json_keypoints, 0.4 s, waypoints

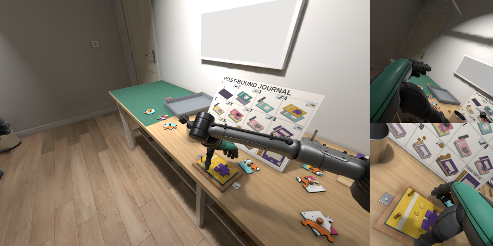R 606 -43 52, 0 1 -100, 72 -70 -1, 95, tips 15 -8 124, 21 102 125, 4 103 125, -13 102 122, -28 100 105. L 364 393 286, 69 -71 -14, -69 -60 -41, 96, tips 15 12 123, 21 -106 124, 4 -106 125, -13 -107 122, -28 -104 102. Base. Head 8 17. Camera 206 13 451, 85 13 -52, 13 -99 -3
{"right": {"points": [606.6, -44.5, 171.9, 564.7, -3.2, 52.4, 647.5, -83.6, 51.4], "thumb": [14.9, -8.1, 124.1], "index": [21.0, 102.1, 125.1], "middle": [3.8, 102.5, 125.1], "ring": [-12.5, 102.0, 121.8], "little": [-27.9, 99.6, 104.9]}, "left": {"points": [280.4, 477.9, 302.9, 323.7, 358.6, 262.2, 403.7, 427.9, 309.7], "thumb": [15.0, 12.0, 123.1], "index": [21.1, -105.6, 124.2], "middle": [4.0, -106.2, 125.3], "ring": [-12.6, -106.9, 121.5], "little": [-28.1, -104.4, 102.2]}, "base": [0.0, 0.0, 0.000], "head": [0.135, 0.296]}

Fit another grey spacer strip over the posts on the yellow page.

{"right": {"points": [582.7, -107.7, 211.4, 550.2, -69.4, 88.1, 632.0, -150.7, 95.4], "thumb": [14.9, -9.1, 124.1], "index": [20.9, 101.2, 125.1], "middle": [3.8, 101.9, 125.1], "ring": [-12.5, 102.2, 121.8], "little": [-27.9, 101.6, 103.8]}, "left": {"points": [280.2, 477.8, 303.0, 323.5, 358.5, 262.3, 403.5, 427.8, 309.8]}, "base": [0.1, 0.0, 0.000]}
